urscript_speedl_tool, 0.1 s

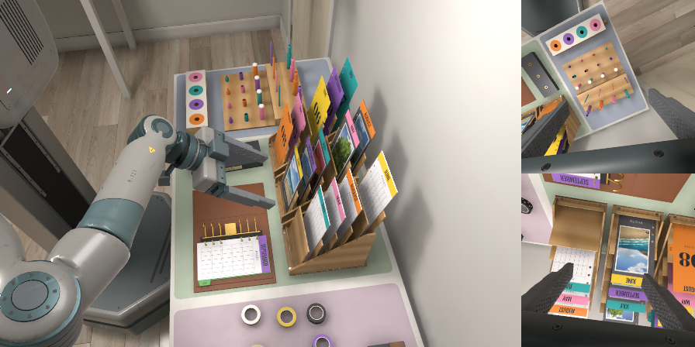R -25 710 476, 75 66 8, -11 0 99, 110. L -62 489 984, 0 100 0, 18 0 98, 128. Camera 909, -4 82 57, 100 5 0

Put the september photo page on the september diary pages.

speedl(in_tool([-0.083, 0.109, 0.088, 0.03, -0.77, -0.02]), a=5) # right
rq_move(35) # right
speedl(in_tool([0.000, 0.000, 0.000, 0.00, 0.00, 0.00]), a=5) # left
rq_move(0) # left
